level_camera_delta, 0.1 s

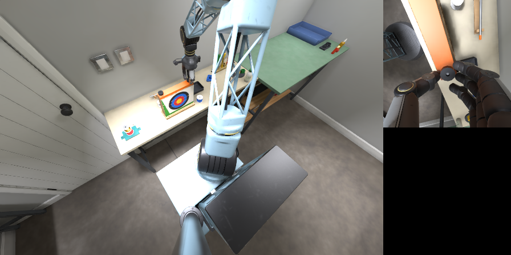R -11 606 741, -1 100 3, -23 -3 97, 34, tips 0 -28 176, 30 21 177, 0 29 179, -30 17 176. Base. Camera 864, 0 87 50, 100 0 0

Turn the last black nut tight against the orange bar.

R500500503500456500514t500491500i500511501m500506500r500514502 B500500500
